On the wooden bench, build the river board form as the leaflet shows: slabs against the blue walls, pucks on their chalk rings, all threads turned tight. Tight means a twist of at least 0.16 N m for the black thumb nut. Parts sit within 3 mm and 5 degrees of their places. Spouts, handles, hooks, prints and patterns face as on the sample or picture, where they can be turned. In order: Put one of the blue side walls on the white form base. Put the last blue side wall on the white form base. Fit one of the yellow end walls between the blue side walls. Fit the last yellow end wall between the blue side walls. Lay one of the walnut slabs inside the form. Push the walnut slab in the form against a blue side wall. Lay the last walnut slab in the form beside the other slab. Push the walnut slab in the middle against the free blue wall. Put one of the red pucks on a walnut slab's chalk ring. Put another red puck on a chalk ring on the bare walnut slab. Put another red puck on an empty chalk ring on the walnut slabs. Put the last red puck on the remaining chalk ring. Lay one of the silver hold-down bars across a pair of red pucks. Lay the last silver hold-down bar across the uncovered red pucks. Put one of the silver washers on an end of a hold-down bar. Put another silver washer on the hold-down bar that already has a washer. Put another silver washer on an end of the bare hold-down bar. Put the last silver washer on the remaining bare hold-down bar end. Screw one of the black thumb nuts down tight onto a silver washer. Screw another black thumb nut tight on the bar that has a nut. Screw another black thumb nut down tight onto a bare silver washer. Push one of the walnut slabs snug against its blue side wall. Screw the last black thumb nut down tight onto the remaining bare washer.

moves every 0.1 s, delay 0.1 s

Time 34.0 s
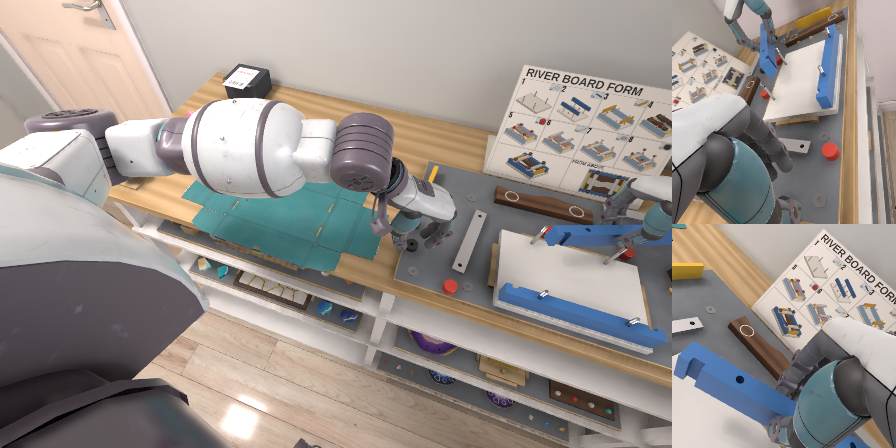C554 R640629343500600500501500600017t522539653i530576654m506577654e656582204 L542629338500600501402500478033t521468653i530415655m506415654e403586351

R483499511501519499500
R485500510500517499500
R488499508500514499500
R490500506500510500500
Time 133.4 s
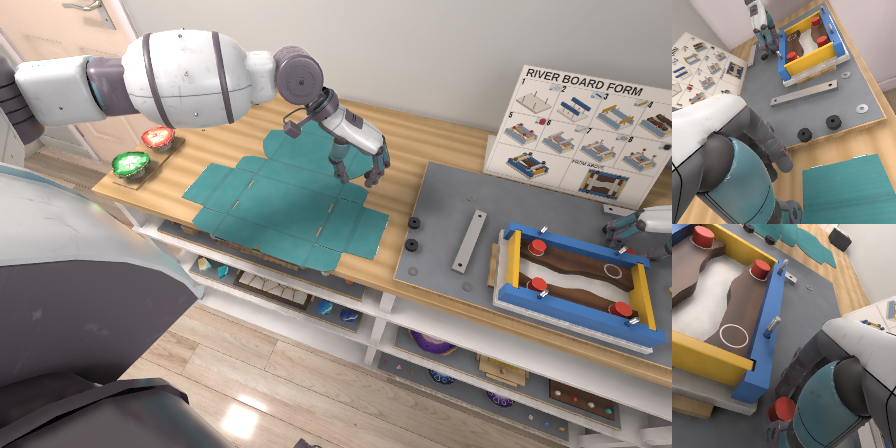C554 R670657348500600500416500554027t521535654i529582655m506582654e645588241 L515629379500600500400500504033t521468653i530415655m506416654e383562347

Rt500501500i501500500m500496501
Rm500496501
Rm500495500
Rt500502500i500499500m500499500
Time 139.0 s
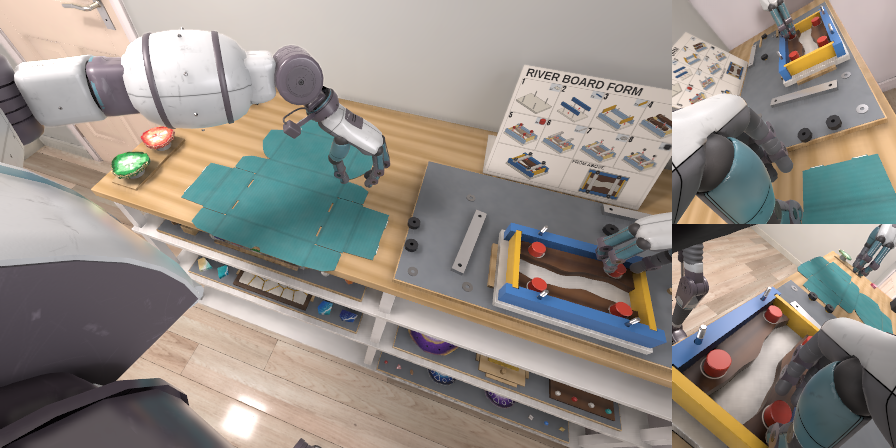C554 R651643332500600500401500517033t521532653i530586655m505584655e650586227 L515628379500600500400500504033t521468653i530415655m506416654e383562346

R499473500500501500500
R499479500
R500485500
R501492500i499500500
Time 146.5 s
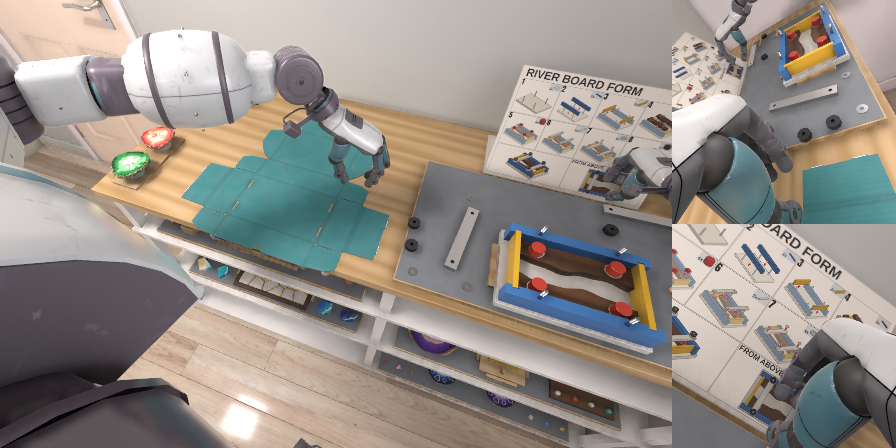C554 R672646387510595531528468590026t521535653i529581655m506580654e637604235 L515629379500600500400500504033t521468653i530415655m506416654e383562346

R500500500500501500500
hold
hold
hold
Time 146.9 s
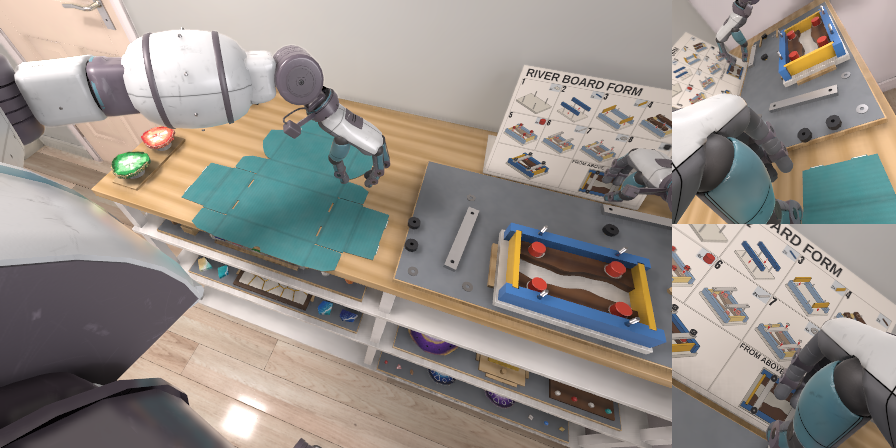C554 R672646387510595530529468590026t521535653i529581655m506580654e637604235 L515629379500600500400500504033t521468653i530415655m506416654e383562346

R499510500
R499519499
R499524499500499500500
R501518500
R504510499
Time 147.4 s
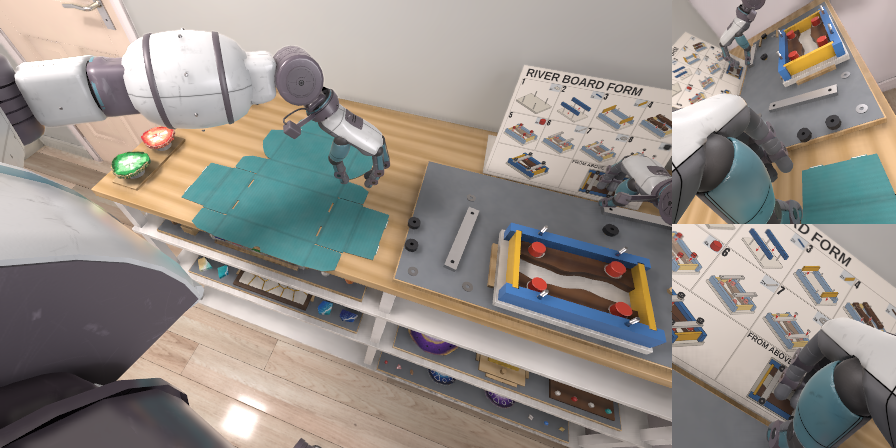C554 R671652387510595530529468590026t521535653i529581655m506580654e635606235 L515629379500600500400500504033t521468653i530415655m506416654e383562347

R508504497
R513500495
R515501495
R513501496
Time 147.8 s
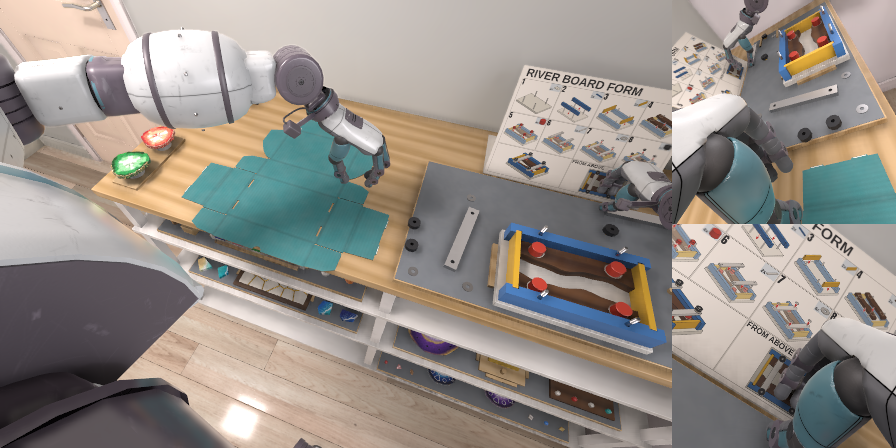C554 R674655386510595531528468590025t522535653i529581655m506580654e636606235 L515628379501600500400501504033t521468653i530415655m506416654e383562347

R510500497e504494499
R504497499e504495498
R501494500
R498490500
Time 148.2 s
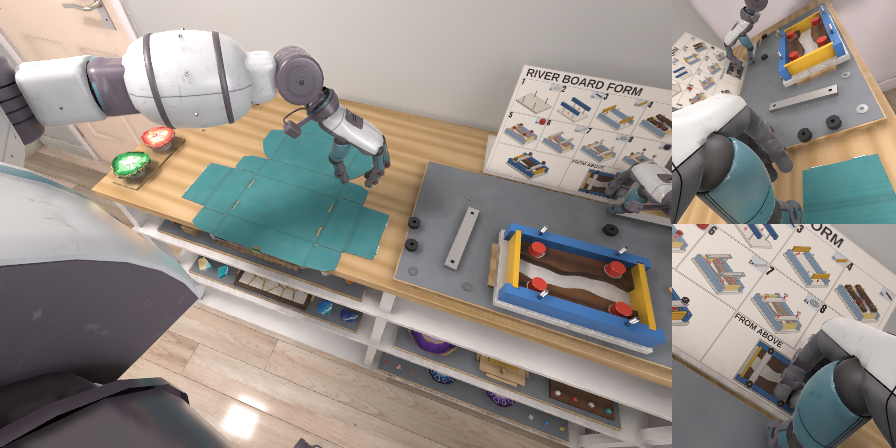C554 R678654385510595531528468590025t522536653i529581655m506580654e637604235 L515629379501600500400501504033t521468653i530415655m506416654e383562347

R499485500
R500487500
hold
hold
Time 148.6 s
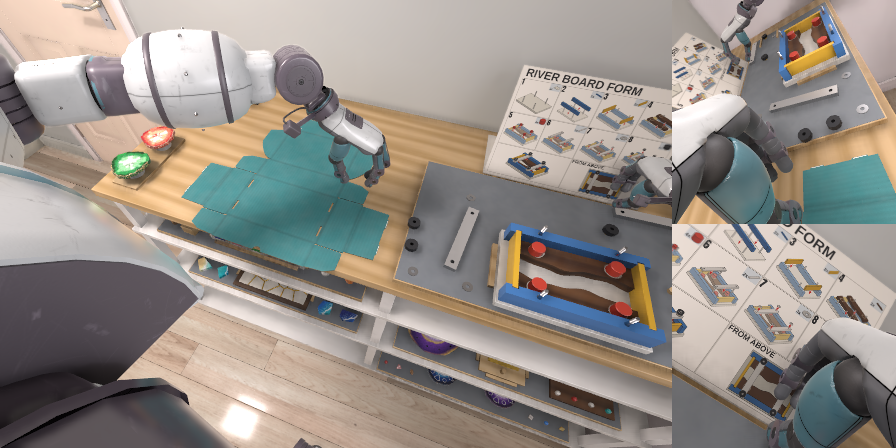C554 R678650385510595531528467590025t522536653i529581655m506580654e638603234 L515628379501600500400501504033t521468653i530415655m506416654e383562347

hold
hold
R500492500
R500483500
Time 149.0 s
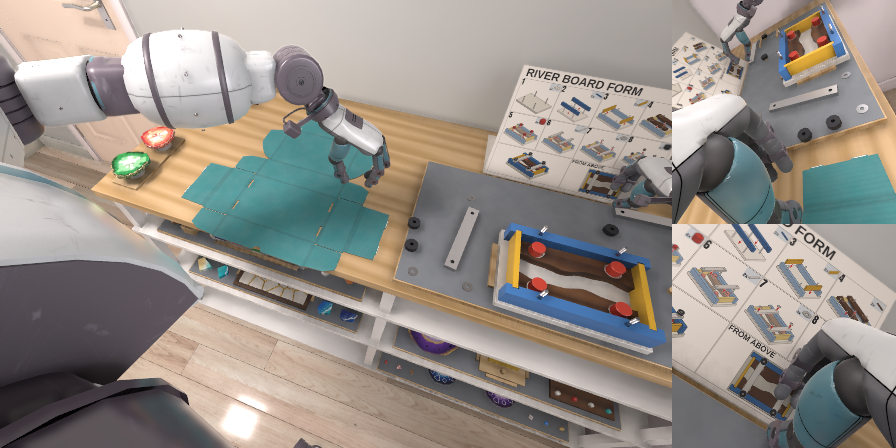C554 R678650385510595531528468590025t522536653i529581655m506580654e638603234 L515629379500600500400500504033t521468653i530415655m506416654e383562346

R500472501497500501500
R500469501494500502500
R501468503489500503500
R501474503484500505500
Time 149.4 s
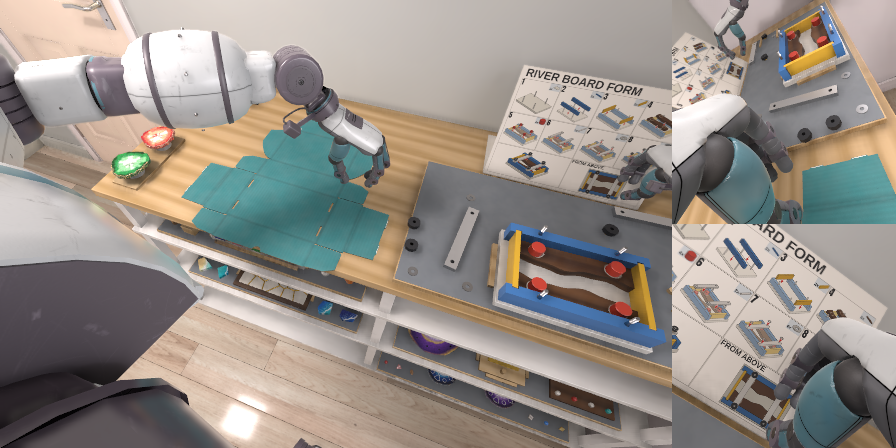C554 R678640385509596527529471591025t522535653i529581655m506580654e640599236 L515628379500600500400500504033t521468653i530415655m506416654e383562347

R501480504483500505500
R501485504485500505500
R501493502489500504500
R500496501493500503500
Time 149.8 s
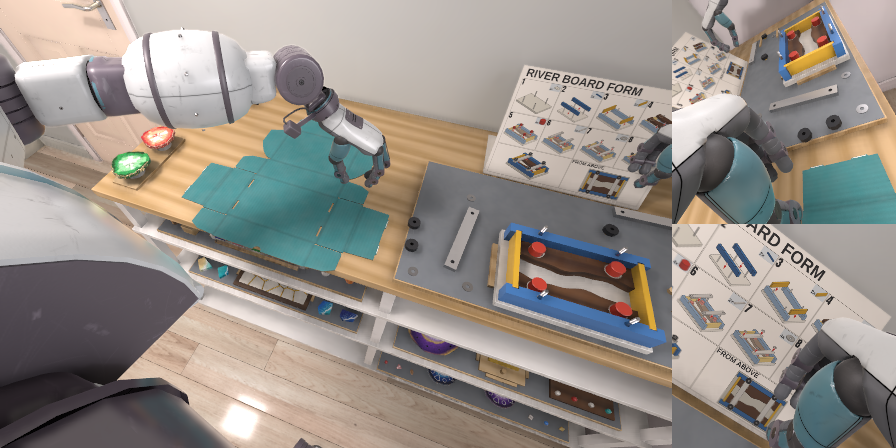C554 R678632385503600507530493595025t522535653i529581655m506580654e642588247 L515629379500600500400500504033t521468653i530415655m506416654e383562346

R500499500496500501500
hold
R500500500
hold
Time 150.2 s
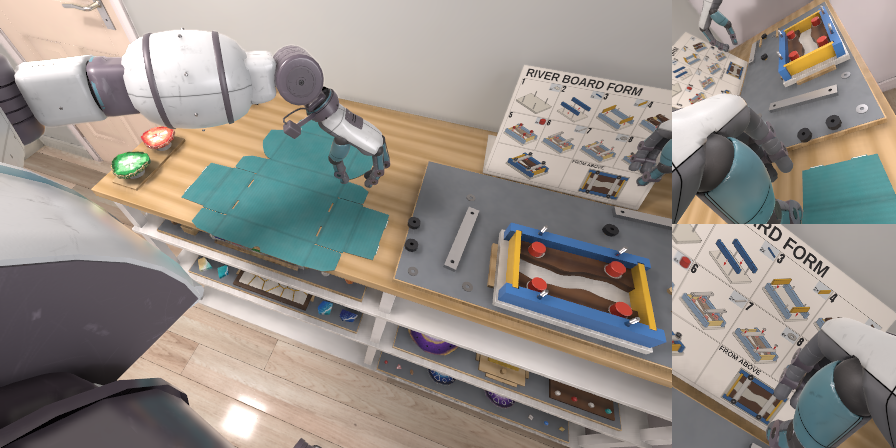C554 R678631385500600500530500595025t522535653i529581655m506580654e641585251 L515628379500600500400500504033t521468653i530415655m506416654e383562347

hold
Rt500499500i500502500m500499500
Rt499488502i499514502m500492495
Rt499472503i496532502m502478472
Rt501463501i494537499m502476453
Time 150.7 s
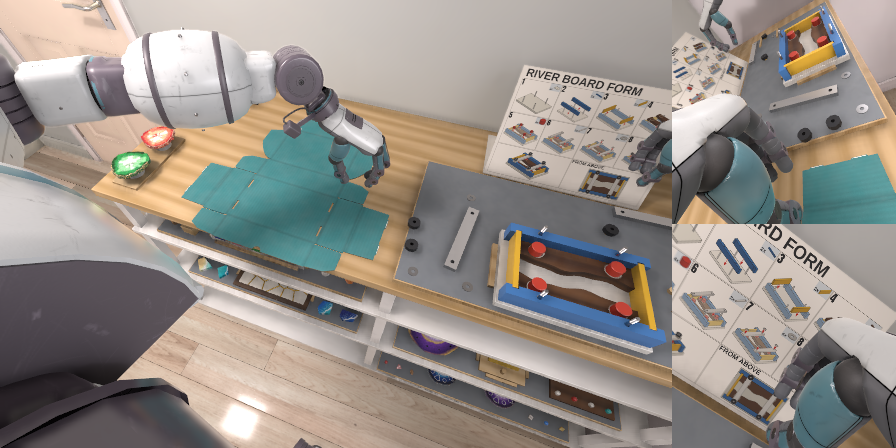C554 R678631385501600500530500595029t521533654i529585656m506578653e641585251 L515628379500600500400500504033t521468653i530415655m506416654e383562347

Rt501466497i493533495m504486450
Rt501477496m502497471
Rt500487497m500498489
Rm500500495
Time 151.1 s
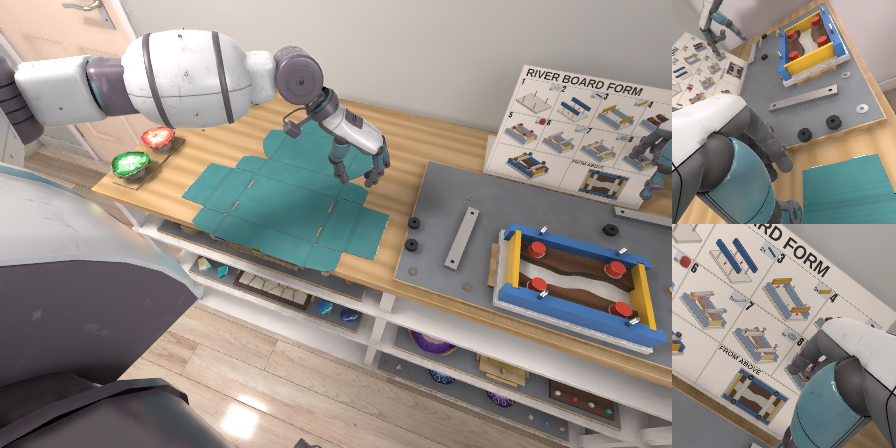C554 R678631385501600500530500595079t522492653i522627653m509555598e641585251 L515629379500600500400500504033t521468653i530415655m506416654e383562347

Ri500501500
hold
Ri500494502m500500499
R500497500t500504501i500488502
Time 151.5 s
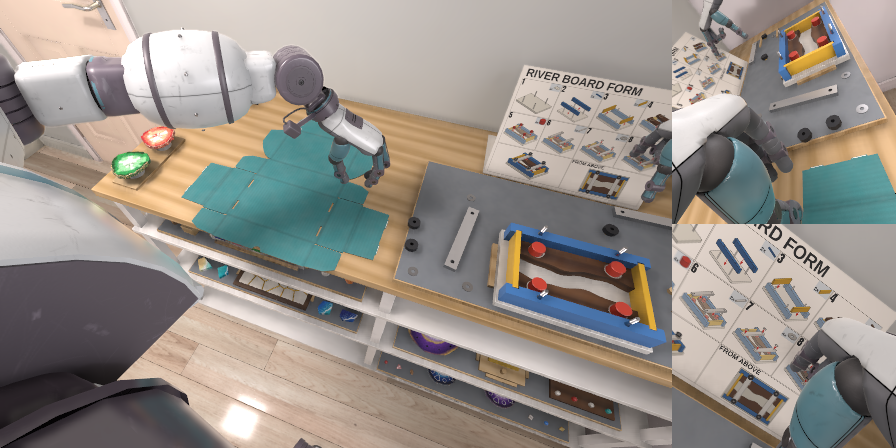C554 R678631385501600500530500595086t522486652i521630653m509555593e641585251 L515629379500600500400500504033t521468653i530415655m506416654e383562347

R500493500t500507501
R500488500t500510501i500492500
R500484500t500510501i500493500
R500483500t499510500i500491500
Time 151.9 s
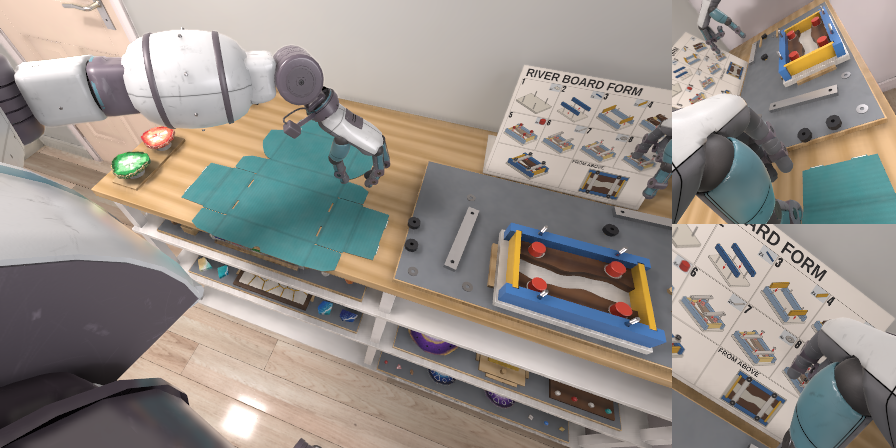C554 R678629385501600500530500595072t522493653i521617655m509555593e641584251 L515628379500600500400500504033t521468653i530415655m506416654e383562346

R501484500t500511500i500490500
R501490499t500511500i500489495
R503495499t500509499i501489489
R508499496t500510493i502490484
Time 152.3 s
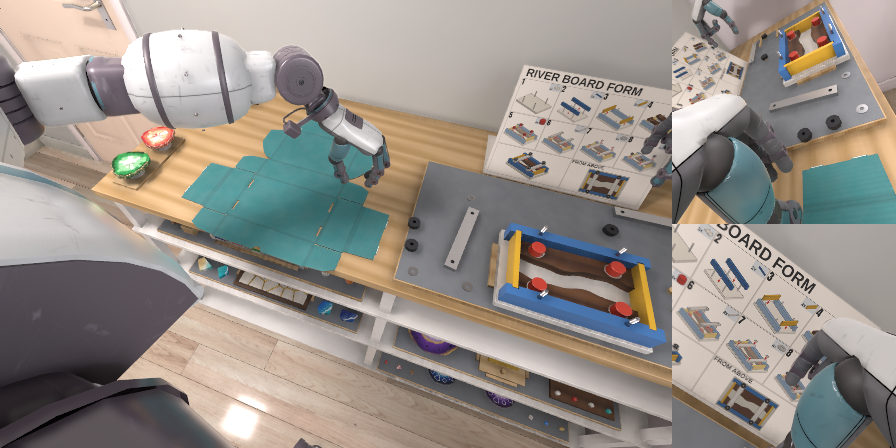C554 R678623385501600500530500595052t522507653i521604654m509555593e642582251 L515629379500600500400500504033t521468653i530415655m506416654e383562347

R514501493t502511486i503491486e504495495
R520506489t502510483i502491492
R525511486500501500500t502507487i501497497
R527518485t500505493i500498499
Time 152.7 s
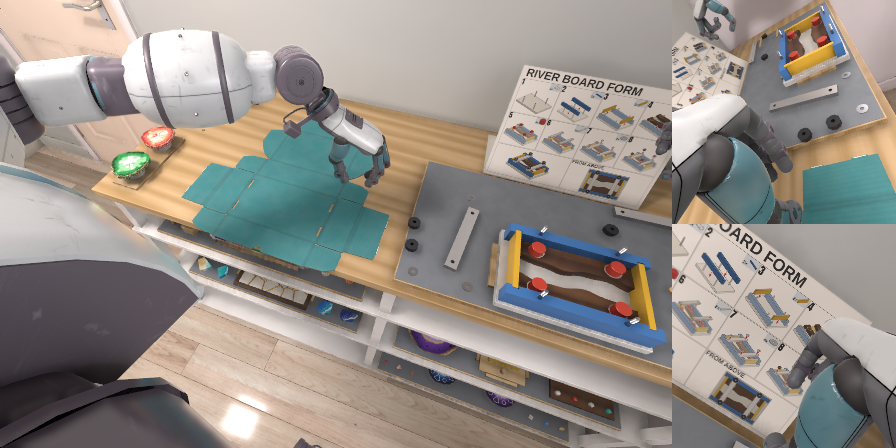C554 R683623383501600500530500595031t524521641i525590636m509555593e644581250 L515629379501600500400501504033t521468653i530415655m506416654e383562347

R527521486i500498499
R526523486t500502499
R525525486t500502499
R523526488t500503499
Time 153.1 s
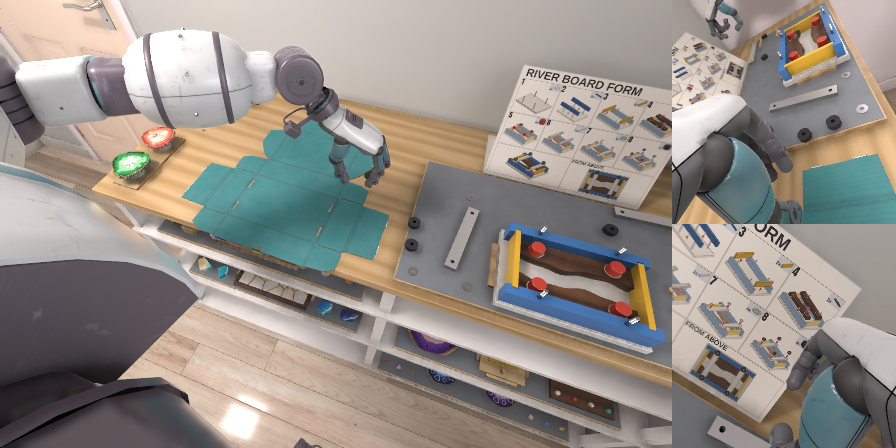C554 R694632377500600500531500595025t524526634i525587635m509555593e644582248 L515629379500600500400500504033t521468653i530415655m506416654e383562347

R520527490i500499500
R515529492t501500500i500500501
R511529494t500500501i500501500
R507527496t500501500i500501500
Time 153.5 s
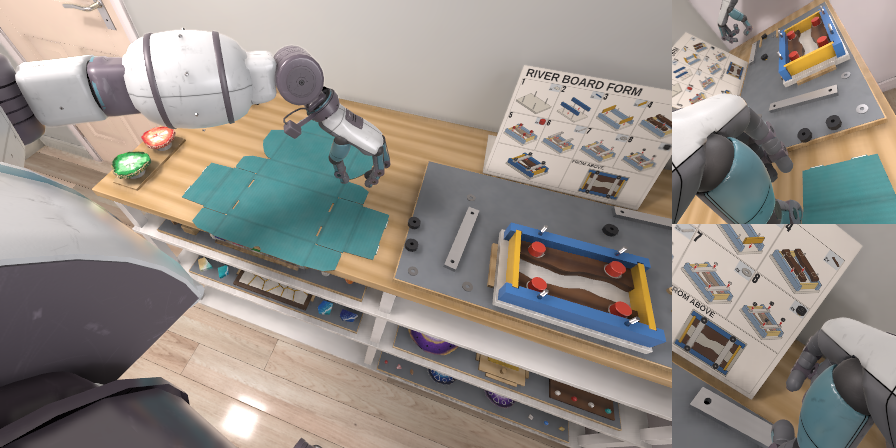C554 R702642373500600500531500595022t524529633i525587635m509555593e643584248 L515629379500600500400500504033t521468653i530415655m506416654e383562347

R503525498t500501500
R501522500
R500519500
R499514500500500500500
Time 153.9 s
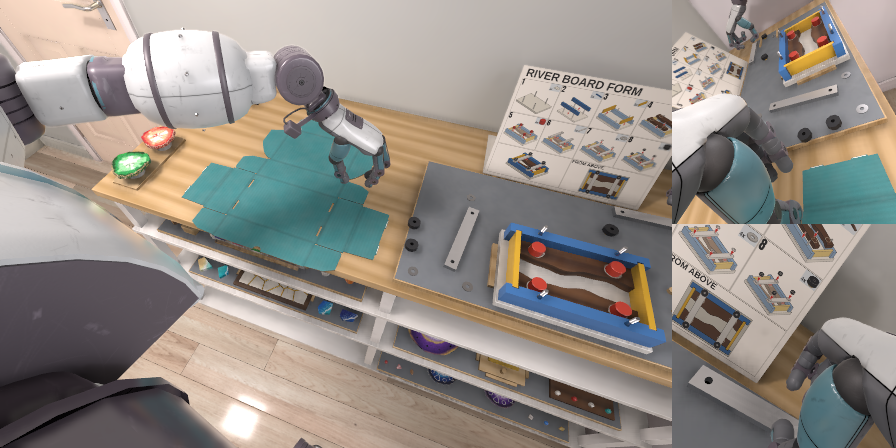C554 R704653371500600500531500595022t524529633i525587635m509555593e640587250 L515629379500600500400500504033t521468653i530415655m506416654e383562347

R500511500
R500506500
hold
hold
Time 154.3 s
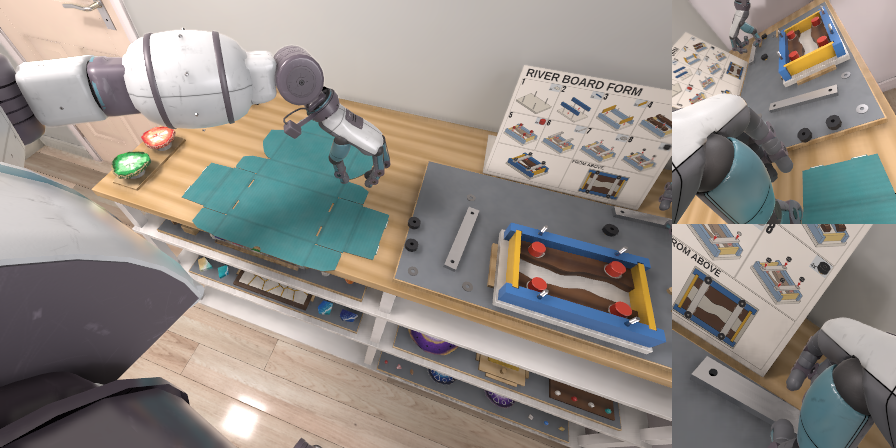C554 R704657372500600500531500595022t524529633i525587635m509555593e639588252 L515629379500600500400500504033t521468653i530415655m506416654e383562347

R500500500
hold
R500498500 L503500499500501500500
R500490500 L510500496500502500500i500501500
R500480499e508493492 L522500493500504500500
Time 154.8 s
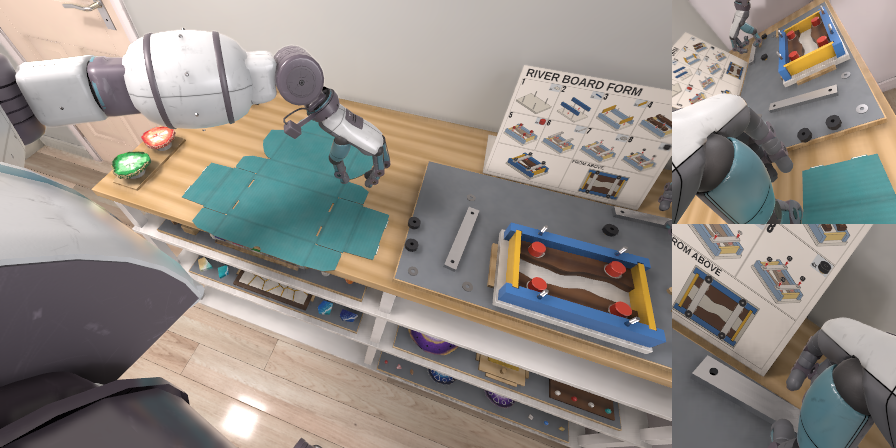C554 R704657372500600500531500595022t524529633i525587635m509555593e639589251 L515629379500600500400500504033t521468653i530415655m506416654e383562347

R499468498e512490487 L536500488500507500500
R495462492 L548500483500509500500
R488462481 L554500481500510500500e547520522
R481466469 L555500480500511500500e551518522
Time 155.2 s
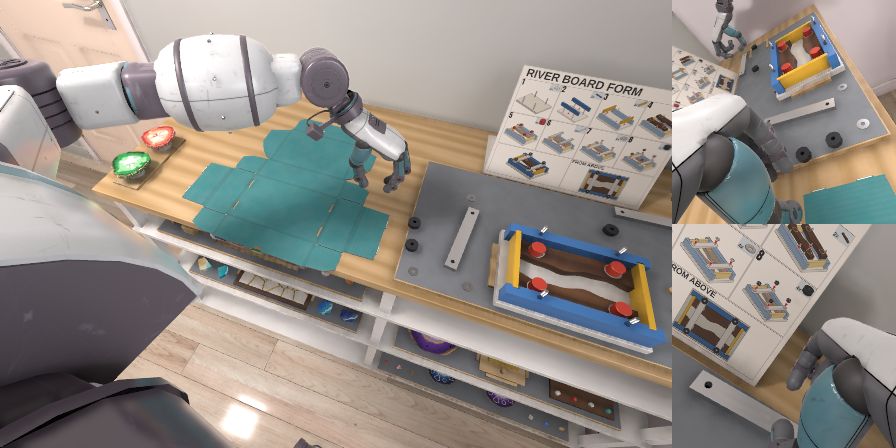C554 R703646370501600500531500595022t524529633i525587635m509555593e644586246 L528629375501600500401501513032t521468653i530416655m506416654e394569352

R475471458 L555499480501511500500
R471476453 L556499480501511500500
R469482451 L555499481500510500500
R468488451e510498441 L555500481500510500500
